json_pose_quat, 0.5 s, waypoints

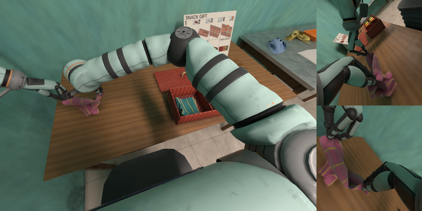R 504 139 140, 0 1 -100, 98 17 0, 0, tips 12 32 106, 16 42 105, 2 41 107. L 491 276 161, 0 0 -100, -21 98 0, 0, tips 11 -34 105, 17 -40 105, 3 -41 106. Base. Head -17 52. Camera 134 -20 543, 48 -18 -86, -29 -96 4
{"right": {"position": [0.504, 0.139, 0.140], "rotation": [0.003, -0.643, -0.766, -0.002], "gripper": 0.000, "thumb": [0.012, 0.032, 0.106], "index": [0.016, 0.042, 0.105], "middle": [0.002, 0.041, 0.107]}, "left": {"position": [0.491, 0.276, 0.161], "rotation": [0.002, 0.104, -0.995, 0.002], "gripper": 0.000, "thumb": [0.011, -0.034, 0.105], "index": [0.017, -0.040, 0.105], "middle": [0.003, -0.041, 0.106]}, "base": [0.000, 0.000, 0.000], "head": [-0.300, 0.902]}

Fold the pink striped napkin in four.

{"right": {"position": [0.504, 0.119, 0.164], "rotation": [0.003, -0.643, -0.766, 0.000], "thumb": [0.015, 0.053, 0.099], "index": [0.016, 0.031, 0.102], "middle": [0.004, 0.034, 0.103]}, "left": {"position": [0.494, 0.265, 0.170], "rotation": [0.001, 0.108, -0.994, 0.001], "thumb": [0.015, -0.052, 0.098], "index": [0.016, -0.031, 0.101], "middle": [0.004, -0.035, 0.103]}, "base": [0.000, 0.001, 0.001], "head": [-0.291, 0.902]}
